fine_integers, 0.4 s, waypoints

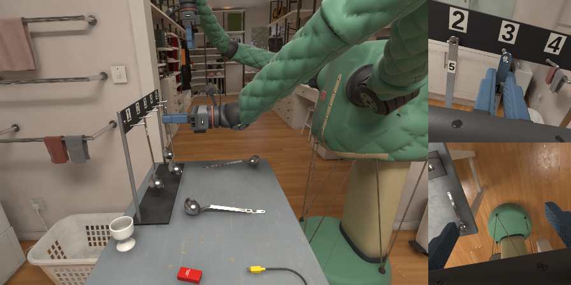R 738 -43 445, 0 0 -100, 0 -100 0, 110. L 786 361 237, 100 2 0, 2 -100 0, 11. Camera 636 1017 405, 2 -94 -35, -100 -1 -4
73819,-4338,44516,31395,-7,-30,11000,78585,36092,23745,-22143,-239,-22103,1096

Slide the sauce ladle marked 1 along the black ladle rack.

73824,-4358,44513,31400,-13,-26,11000,76315,41177,23831,-22128,-236,-22106,0
